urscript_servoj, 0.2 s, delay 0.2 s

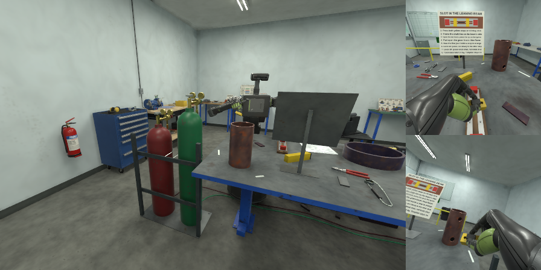R joints 57 53 -48 133 7 -79 87, 541 -202 1178, 74 18 -65, 66 -34 66, 1, tips 15 35 124, 16 57 125, 7 45 63, -10 43 56, -22 42 51. L joints 86 62 -92 104 73 -25 62, 570 178 1061, 16 -63 -76, -98 -1 -19, 2, tips 16 -34 124, 16 -57 125, 6 -45 63, -10 -43 56, -22 -41 51. Torso joints 459. Base. Camera 2015 -307 1402, -95 -14 -29, -14 99 1
servoj([0.9928, 0.9254, -0.8400, 2.3126, 0.1227, -1.3783, 1.5100]) # right
rq_move(252) # right
set_thumb([0.015, 0.035, 0.124]) # right
set_index([0.016, 0.057, 0.125]) # right
set_middle([0.007, 0.045, 0.063]) # right
set_ring([-0.010, 0.043, 0.056]) # right
set_little([-0.022, 0.042, 0.051]) # right
servoj([1.5083, 1.0863, -1.6083, 1.8114, 1.2719, -0.4399, 1.0785]) # left
rq_move(251) # left
set_thumb([0.016, -0.034, 0.124]) # left
set_index([0.016, -0.057, 0.125]) # left
set_middle([0.006, -0.045, 0.063]) # left
set_ring([-0.010, -0.043, 0.056]) # left
set_little([-0.022, -0.041, 0.051]) # left
set_torso([0.459])
set_base([0.000, 0.000, 0.0000])

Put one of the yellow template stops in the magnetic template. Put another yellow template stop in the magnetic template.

servoj([0.9907, 0.9270, -0.8404, 2.3148, 0.1208, -1.3780, 1.5113]) # right
rq_move(255) # right
set_thumb([0.019, 0.066, 0.110]) # right
set_index([0.023, 0.022, 0.105]) # right
set_middle([0.006, 0.044, 0.063]) # right
set_ring([-0.011, 0.043, 0.055]) # right
servoj([1.3580, 0.9765, -1.4795, 1.5392, 1.9529, -0.5461, 0.3804]) # left
rq_move(255) # left
set_thumb([0.019, -0.064, 0.111]) # left
set_index([0.023, -0.022, 0.105]) # left
set_middle([0.006, -0.045, 0.062]) # left
set_ring([-0.010, -0.042, 0.056]) # left
set_little([-0.021, -0.041, 0.051]) # left
